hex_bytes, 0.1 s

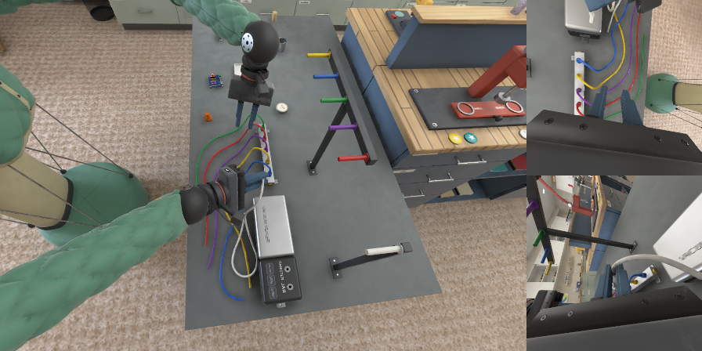R 43 570 282, 82 30 50, 2 84 -54, 8. L -13 533 436, -16 91 -37, -99 -15 5, 25. Camera 742, 7 89 45, 100 -8 0

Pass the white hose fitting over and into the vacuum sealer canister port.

8798727FF7797FF750FFF77088F7BD800800800C57
